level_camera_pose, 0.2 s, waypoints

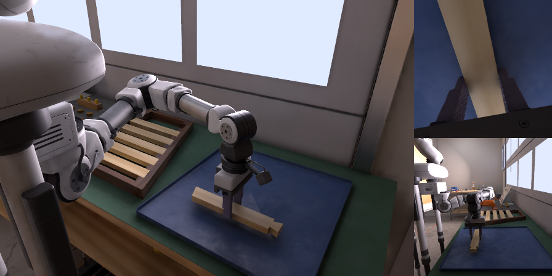R 73 486 589, 0 100 0, -56 0 -83, 39. Base. Camera 525, 1 44 90, 100 -2 0
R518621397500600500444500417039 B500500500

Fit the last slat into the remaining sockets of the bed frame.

R516612402500600500453500412028
